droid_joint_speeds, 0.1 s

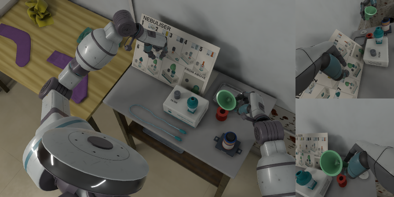R joints 73 43 -58 108 65 -45 49, 713 8 972, -14 64 -76, 96 29 7, 7, tips 21 43 153, 23 84 154, 9 56 79. L joints 40 51 4 113 70 -87 -14, 636 410 1007, 0 -1 -100, -82 57 0, 5, tips 21 -40 153, 24 -76 155, 9 -54 93. Torso joints 478. Base. Camera 102 -289 2220, 26 41 -88, 74 -66 -9

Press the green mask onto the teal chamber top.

[-0.24, 0.00, 0.27, 0.28, -0.42, 0.06, 0.91, 1.00, 0.000, 0.000, 0.000, 0.000, 0.000, 0.000, 0.000, 0.000, 0.000, 0.00, 0.00, 0.00, 0.01, 0.00, 0.00, 0.00, 0.96, 0.000, 0.000, 0.000, 0.000, 0.000, 0.000, 0.000, 0.000, 0.000, 0.000, 0.000, 0.000, 0.00]
